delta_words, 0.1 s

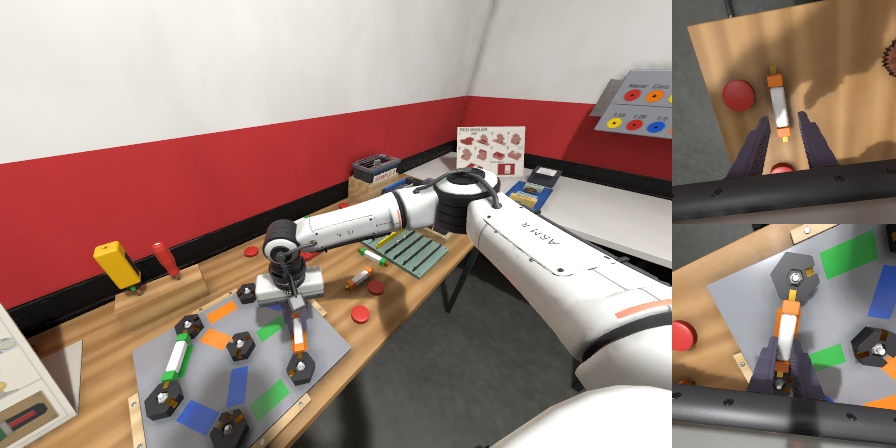R -92 504 308, 0 100 1, -98 0 -21, 19. L -733 498 -326, 0 100 0, -66 0 75, 41. Base. Head -26 34. Camera 545, 0 56 83, 100 0 0

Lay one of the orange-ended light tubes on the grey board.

R down 4 away 1 tipnear 1 close 10 L right 0 B500500500
